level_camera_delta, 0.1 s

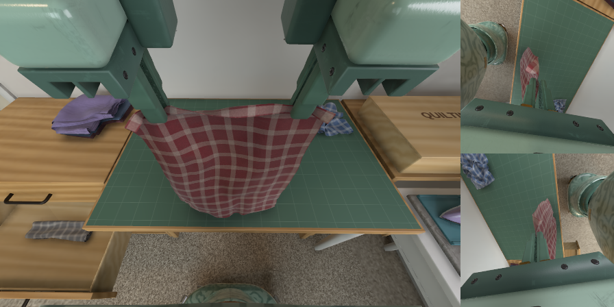R 81 117 163, -1 97 25, 0 25 -97, 2. L -83 119 161, 0 97 24, 0 -24 97, 8. Base. Head 0 52. Camera 1279, 0 78 62, 100 0 0

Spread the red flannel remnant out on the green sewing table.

R500503494501500500499 L500503494501500500499 B500500500 E500500
